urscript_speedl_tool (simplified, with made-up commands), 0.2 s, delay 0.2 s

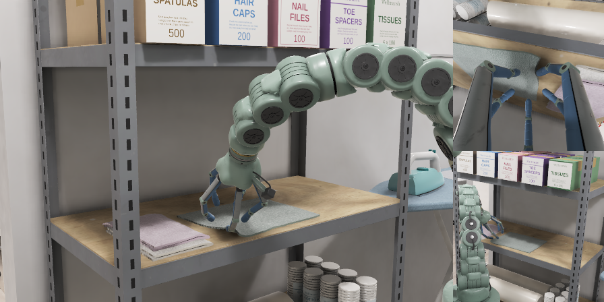R 3 333 1162, -15 80 58, -96 -26 10, 64, tips 0 -38 192, 36 -12 192, 22 31 192, -22 31 191, -36 -12 192. Camera 1329, 0 16 99, 100 0 0

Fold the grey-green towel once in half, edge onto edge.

speedl(in_tool([-0.015, -0.013, 0.004, 0.04, -0.06, -0.06]), a=5)
rq_move(166)
set_thumb([0.000, 0.000, 0.000])
set_index([0.000, 0.000, 0.000])
set_middle([0.000, 0.000, 0.000])
set_ring([0.000, 0.000, 0.000])
set_little([0.000, 0.000, 0.000])
